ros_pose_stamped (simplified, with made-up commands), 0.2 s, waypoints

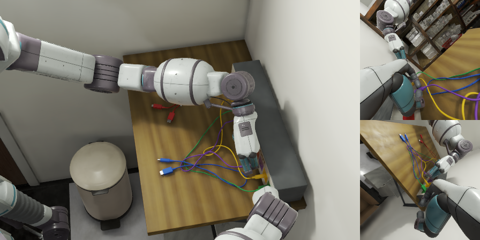R 753 -225 93, 44 -18 -88, 1 98 -19, 5, tips 24 40 133, 26 77 135, 9 54 93. L 733 -21 41, 17 -24 -96, 8 97 -23, 0, tips 24 -45 133, 28 -71 136, 9 -56 79. Base. Camera 418 -640 1205, 10 58 -81, 98 -18 -1
right_pose: {position: {x: 0.7529, y: -0.2248, z: 0.0929}, orientation: {x: -0.018, y: 0.970, z: -0.095, w: 0.225}}
right_gripper: {position: 0.0048}
right_thumb: {thumb_x: 0.0241, thumb_y: 0.0402, thumb_z: 0.1334}
right_index: {index_x: 0.0263, index_y: 0.0769, index_z: 0.1353}
right_middle: {middle_x: 0.0087, middle_y: 0.0539, middle_z: 0.0928}
left_pose: {position: {x: 0.7329, y: -0.0210, z: 0.0408}, orientation: {x: 0.029, y: 0.989, z: -0.117, w: 0.090}}
left_gripper: {position: 0.0000}
left_thumb: {thumb_x: 0.0236, thumb_y: -0.0448, thumb_z: 0.1332}
left_index: {index_x: 0.0279, index_y: -0.0706, index_z: 0.1357}
left_middle: {middle_x: 0.0089, middle_y: -0.0561, middle_z: 0.0787}
base: {forward: 0.0000, left: 0.0000, turn_left: 0.000}

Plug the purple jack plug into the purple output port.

right_pose: {position: {x: 0.7528, y: -0.2249, z: 0.0928}, orientation: {x: -0.018, y: 0.970, z: -0.095, w: 0.224}}
right_thumb: {thumb_x: 0.0240, thumb_y: 0.0399, thumb_z: 0.1333}
right_index: {index_x: 0.0262, index_y: 0.0769, index_z: 0.1353}
right_middle: {middle_x: 0.0087, middle_y: 0.0540, middle_z: 0.0930}
left_pose: {position: {x: 0.7346, y: -0.0203, z: 0.0408}, orientation: {x: 0.024, y: 0.989, z: -0.117, w: 0.091}}
left_gripper: {position: 0.0003}
left_thumb: {thumb_x: 0.0257, thumb_y: -0.0544, thumb_z: 0.1287}
left_index: {index_x: 0.0291, index_y: -0.0622, index_z: 0.1310}
left_middle: {middle_x: 0.0089, middle_y: -0.0558, middle_z: 0.0793}
base: {forward: 0.0001, left: 0.0000, turn_left: 0.000}
